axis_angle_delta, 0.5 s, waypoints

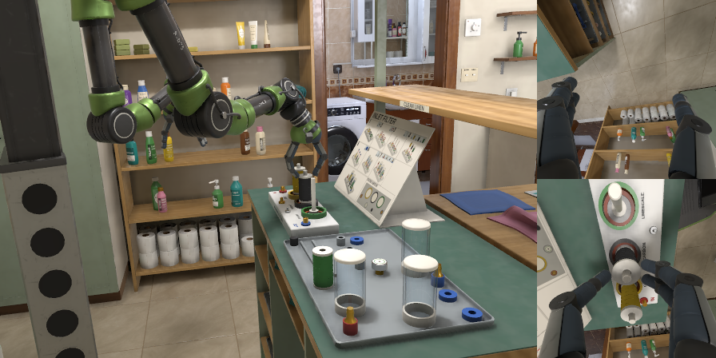R 584 40 997, -4 2 -100, -95 31 4, 41, tips 0 -30 145, 12 28 147, -12 29 147. L 344 462 1051, 17 10 -98, -78 62 -7, 126, tips 0 75 145, 12 -74 147, -12 -74 147. Base. Camera -96 -1131 1345, 42 87 -26, 90 -44 -5

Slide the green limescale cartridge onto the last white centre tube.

right position: -4.6 -9.4 2.7; rotation: -0.02 0.04 -1.00 5.2; gripper: 5.1; thumb: 0.0 -0.5 0.0; index: 0.0 0.6 0.0; middle: 0.0 0.5 0.0
left position: 0.0 0.0 0.0; rotation: 0.99 -0.14 0.02 0.1
